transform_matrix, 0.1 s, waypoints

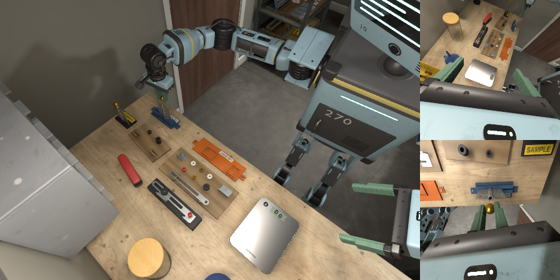R 348 -690 156, 0 -1 -100, 9 -100 1, 19. L 523 37 417, 8 -76 -64, -100 -10 0, 110. Base. Camera 813 -127 917, -45 -31 -84, -57 82 0
right matrix: 0.996 0.091 0.003 0.348 0.091 -0.996 -0.009 -0.690 0.003 0.010 -1.000 0.156; gripper: 0.019
left matrix: 0.058 -0.995 0.075 0.523 -0.638 -0.095 -0.764 0.037 0.768 -0.004 -0.641 0.417; gripper: 0.110
base: 0.000 0.000 0.000

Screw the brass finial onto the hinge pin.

right matrix: 0.996 0.086 0.005 0.349 0.086 -0.996 -0.006 -0.690 0.005 0.006 -1.000 0.156; gripper: 0.000
left matrix: 0.057 -0.995 0.077 0.522 -0.636 -0.096 -0.765 0.037 0.769 -0.005 -0.639 0.418
